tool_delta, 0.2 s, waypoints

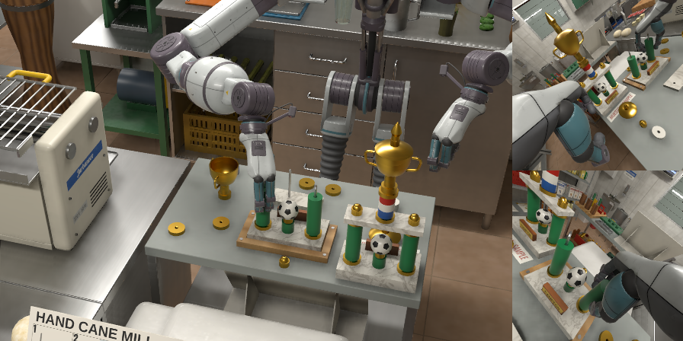R 21 1160 1488, -1 100 0, 5 0 -100, 26, tips 21 34 153, 34 81 154, 9 80 154. L 460 1068 1511, 0 100 0, 57 0 82, 29, tips 24 -24 133, 24 -92 135, 9 -54 93. Base. Camera 1273, 0 58 81, 100 0 0

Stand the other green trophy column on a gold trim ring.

R500500501500500500486t501503499i500498500m500499500 L500500500500500500501t500501500i500500500m500500500 B500500500
